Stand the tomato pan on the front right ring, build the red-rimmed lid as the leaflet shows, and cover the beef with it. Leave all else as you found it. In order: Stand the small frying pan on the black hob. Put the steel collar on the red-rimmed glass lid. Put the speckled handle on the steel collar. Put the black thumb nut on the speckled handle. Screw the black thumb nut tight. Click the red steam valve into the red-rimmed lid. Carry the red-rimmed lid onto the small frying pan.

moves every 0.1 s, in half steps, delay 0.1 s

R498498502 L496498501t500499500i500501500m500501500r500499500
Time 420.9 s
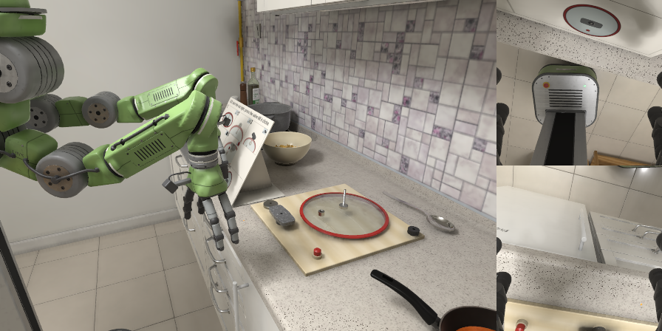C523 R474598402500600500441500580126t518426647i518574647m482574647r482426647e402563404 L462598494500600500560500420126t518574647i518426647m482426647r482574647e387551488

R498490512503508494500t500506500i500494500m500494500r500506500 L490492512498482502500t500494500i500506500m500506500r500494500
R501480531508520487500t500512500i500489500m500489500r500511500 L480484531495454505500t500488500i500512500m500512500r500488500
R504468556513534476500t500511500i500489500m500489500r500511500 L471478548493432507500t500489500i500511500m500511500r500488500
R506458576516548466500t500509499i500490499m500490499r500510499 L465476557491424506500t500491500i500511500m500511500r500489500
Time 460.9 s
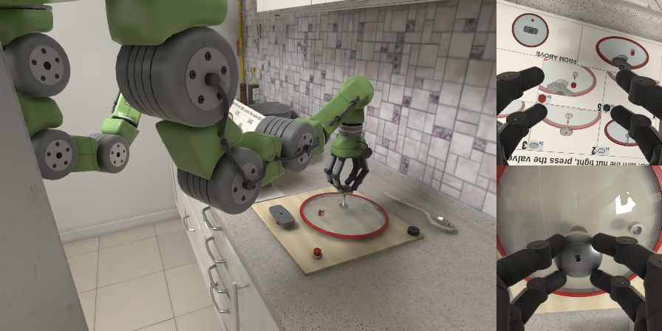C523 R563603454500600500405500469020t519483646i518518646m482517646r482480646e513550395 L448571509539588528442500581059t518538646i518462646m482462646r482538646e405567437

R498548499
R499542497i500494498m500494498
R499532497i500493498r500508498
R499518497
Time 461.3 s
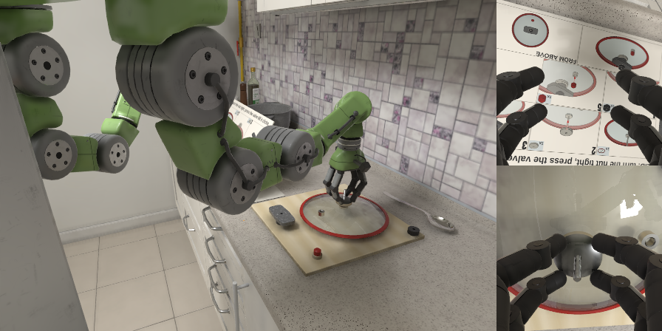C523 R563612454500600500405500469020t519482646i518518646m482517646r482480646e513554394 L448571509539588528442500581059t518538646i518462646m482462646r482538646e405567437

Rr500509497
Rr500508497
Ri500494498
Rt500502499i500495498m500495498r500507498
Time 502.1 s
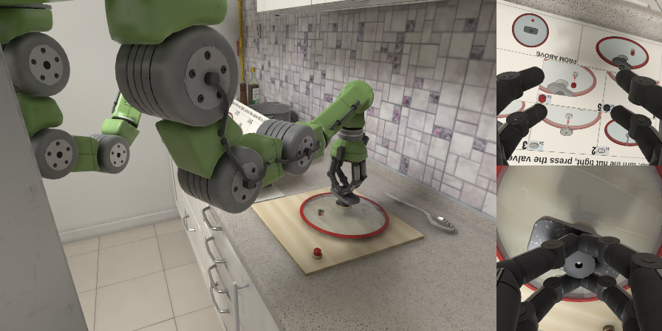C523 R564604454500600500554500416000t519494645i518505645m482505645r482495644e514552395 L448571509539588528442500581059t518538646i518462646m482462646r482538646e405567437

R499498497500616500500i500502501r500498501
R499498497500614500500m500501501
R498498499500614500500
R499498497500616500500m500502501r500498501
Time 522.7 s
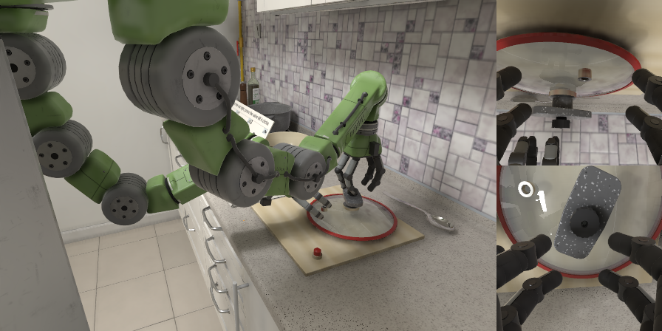C523 R569597442500600499593500536047t518470646i518532647m482526647r482475647e518562393 L537607447565571527461500592092t519552647i518444646m482448647r482553646e425585411

R509492380501432498500i500496500 L395434535495496516500
R511500376500430500500m500501500r500499500 L391438537492496516500
R513504377500428500500 L391442542493496515500
R514506380500428500500 L391450546495498513500
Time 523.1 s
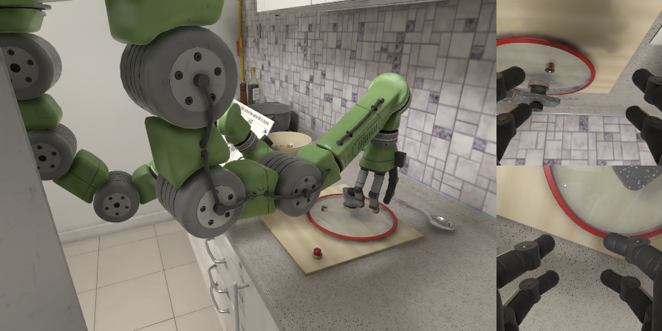C523 R571595417500600501566499575040t518472646i518528647m482527647r482472647e513561377 L515593454557578525459500591090t519552647i518446646m482448647r482553646e419585413

R512506379498430499500 L389458550496498511500
R512508379498432499500 L388468554498500508500
R511512381498432499500 L387476556499500506500
R512516383498432499500 L386482558
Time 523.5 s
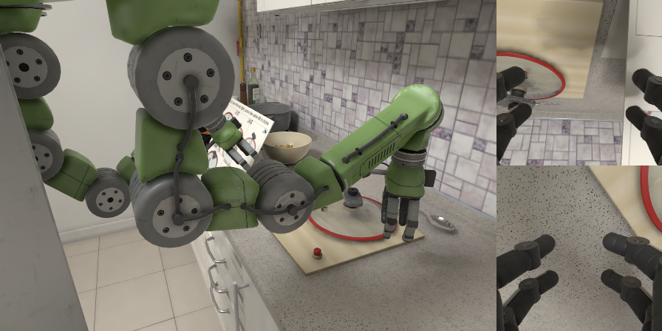C523 R574598392500600501522499598040t518472646i518528647m482528647r482472647e507560364 L493586464552582523459500591090t519552647i518446646m482448647r482553646e412583416

R511518388498436499500 L388484559499502502500
R512522391498436499500 L389484564499504502500
R511522392498438499500 L393484569500504504500
R511522392498438499500 L403480577499508506500
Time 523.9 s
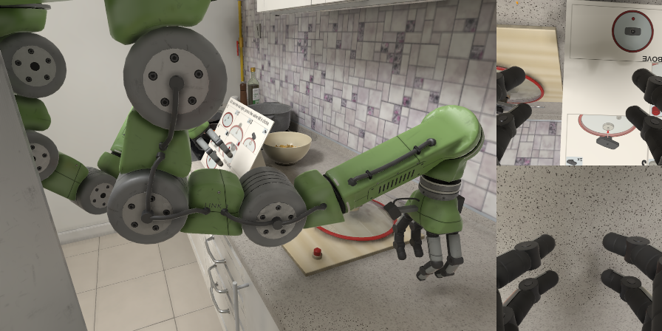C523 R577602366499600501470498595040t518472646i518528647m482528647r482472647e504559354 L468582479552583521462500592090t519552647i518446646m482447647r482553646e403582418

R511522392498438499500 L411476586499512506500
R509524396498440499500 L420472594499518506500
R509520403499444497500 L429470599499520509500
R507516422499456497500 L434470598499520509500
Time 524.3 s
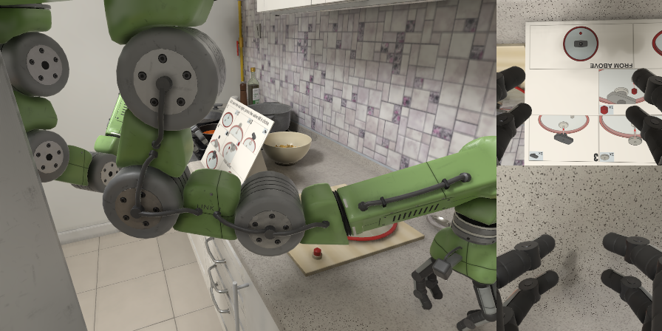C523 R580607344499600502433498574040t518472646i518528647m482528647r482472647e504559348 L451576498550585514473500596090t519552647i518446646m482447647r482553646e402572433

R505510445498468499500 L440470592499520509500
R500504472498484499500 L451476573500516507500
L466482549502510504500
R497500498498500499500 L481492524502504501500
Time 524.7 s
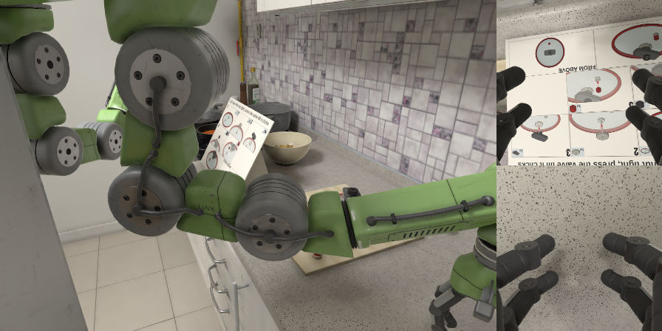C523 R580609337500600501423499563040t518472646i518528647m482528647r482472647e505558346 L441572513548588507485500599090t519552647i518446646m482447647r482553646e400559446

L491496507
hold
L499498497502500501500
hold
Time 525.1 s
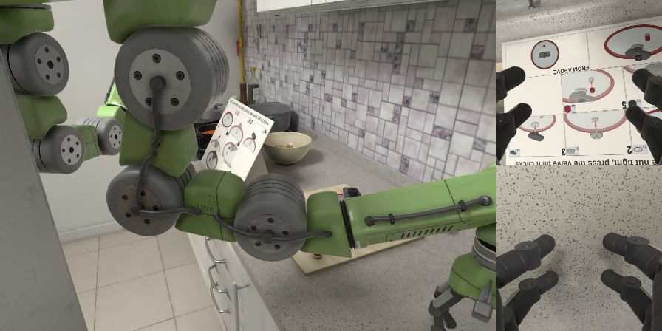C523 R580609337500600501423500563040t518472646i518528647m482528647r482472647e505558346 L440571514547588507485500599090t519552647i518446646m482447647r482553646e400559447

hold
hold
hold
R500500500 L498500499
hold
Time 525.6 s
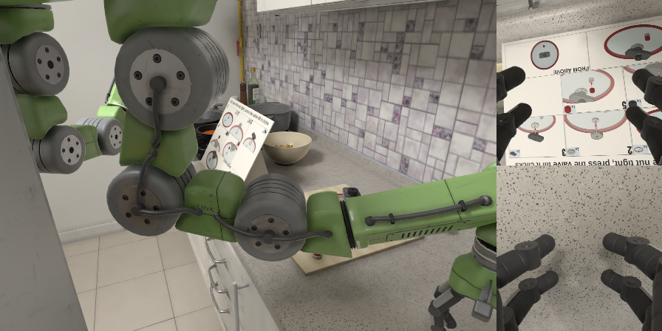C523 R580609337500600500423500563040t518472646i518528647m482528647r482472647e505558346 L441571514547588507485500599090t519552647i518446646m482447647r482553646e400559446

hold
hold
B501502500
B505509500
R497498498 B510519499
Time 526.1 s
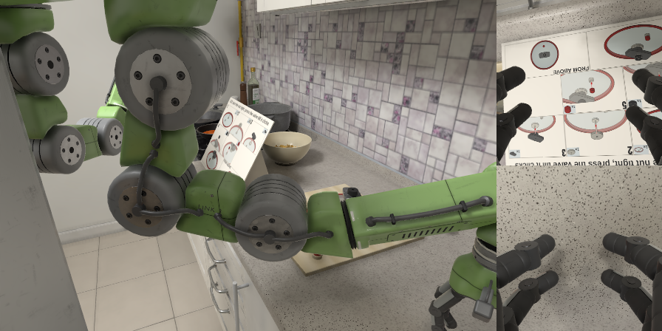C523 R581610337500600501423499563040t518472646i518528647m482528647r482472647e504559348 L441571514547588507485500599090t519552647i518446646m482447647r482553646e400559448

B515529499
B520538499
B524546499
B527552499
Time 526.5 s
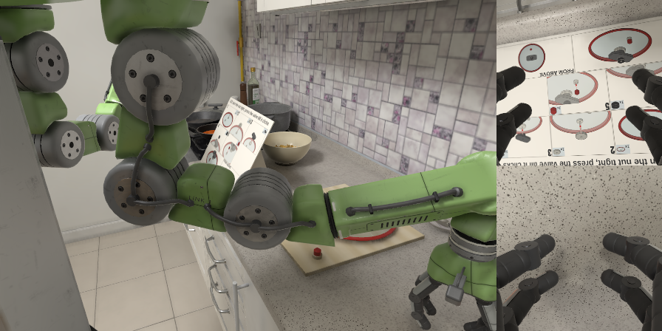C523 R573610349500600501423499564040t518472646i518528647m482528647r482472647e496559362 L434571527547588507486499599090t519552647i518446646m482447647r482553646e391559463

B530557499
B532560498
R499500497 B532562498
B532561498
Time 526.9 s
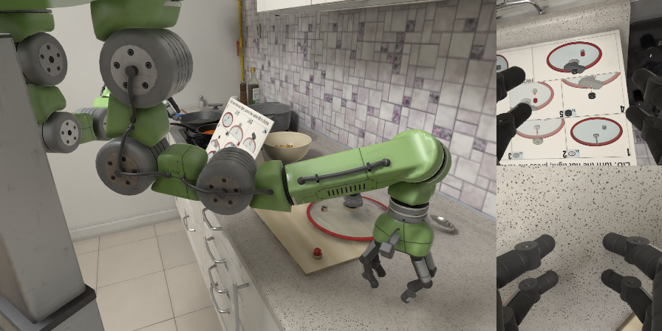C523 R560609373500600501423499564040t518472646i518528647m482528647r482472647e482559386 L421571551547588507486500599090t519552647i518446646m482447647r482553646e378559487

B531559499
B529556499
B526550499
B523543498
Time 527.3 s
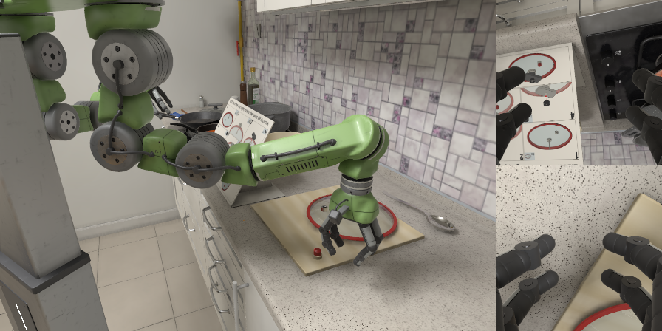C523 R546609397500600500423500564040t518472646i518528647m482528647r482472647e469559409 L408572576547588506487500599090t519552647i518446646m482447647r482553646e366559510

B519534499
B513526499
B508516500
hold
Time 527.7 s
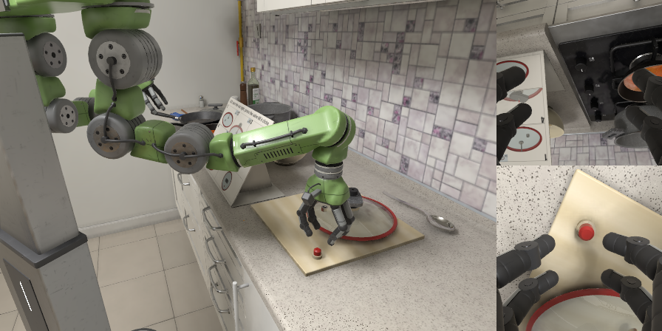C523 R538609410500600500424500565040t518472646i518528647m482528647r482472647e463559420 L401572589547588506487500599090t519552647i518446646m482447647r482553646e360559522

hold
hold
hold
hold
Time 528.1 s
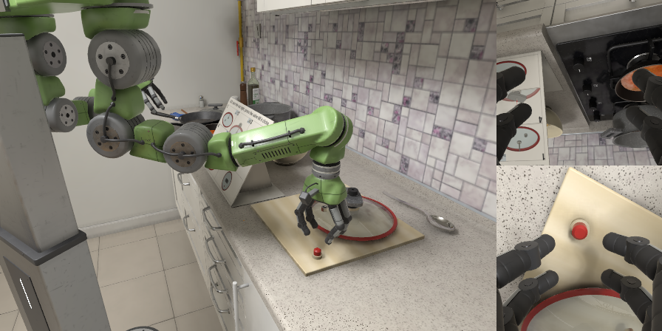C523 R539609409500600501424499565040t518472646i518528647m482528647r482472647e463559420 L401571588547588507487499599090t519552647i518446646m482447647r482553646e360559522

hold
hold
hold
hold
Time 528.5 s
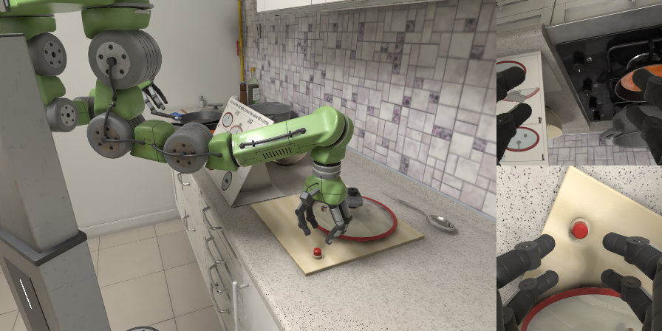C523 R538609410500600500424500564040t518472646i518528647m482528647r482472647e463559420 L401572590547588506487500599090t519552647i518446646m482447647r482553646e360559522

hold
R499502497i500499500m500499500r500501500
R501518503t500504500i500495500m500495500r500505500
R501534505
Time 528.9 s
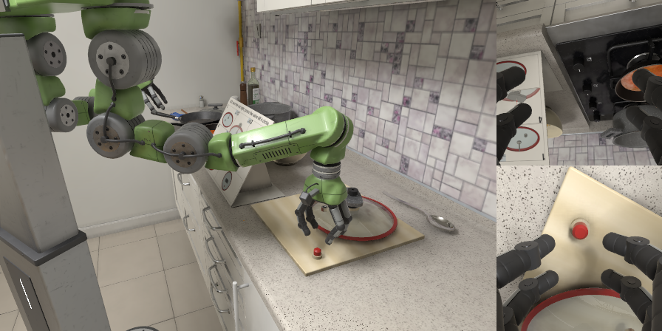C523 R539610410500600501424499565039t518473646i518527647m482527647r482472647e463559420 L401571589547588507487500599090t519552647i518446646m482447647r482553646e360559522

R501542505t500504500i500495500m500495500r500505500
R501540503t500504499i500494498m500494498r500507498
R500534500t500516495i500477491m500477491r500524491
R498526499t500502500i500495499m500496499r500505499
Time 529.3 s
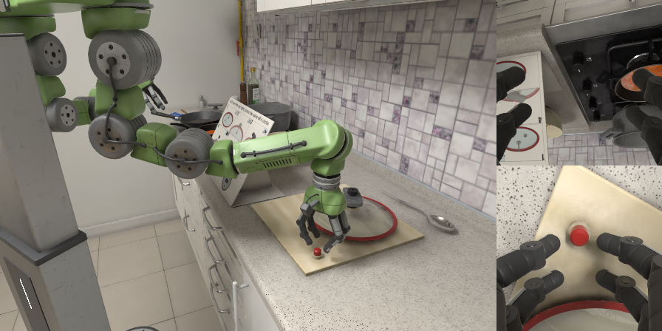C523 R539619411499600501424499565025t518479646i518520646m482520645r482480646e463563421 L401571589547588507487500599090t519552647i518446646m482447647r482553646e360559522

R498514499t500510497i500485495m500485495r500514495
R497508498t500492503i500510505m500512505r500487505
Rt500493503i500511504
Rt500492503i500512504r500487504
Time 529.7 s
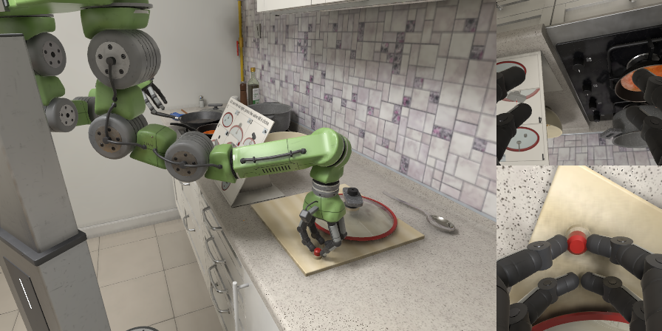C523 R539621411500600500424500565019t518481646i518516646m482513644r482487644e463564421 L401571589547588507487500599090t519552647i518446646m482447647r482553646e360559522

Rt500498501i500504501
Rt500501499i500499499m500502500
Rt500508499i500492499m500495500r500505500
hold
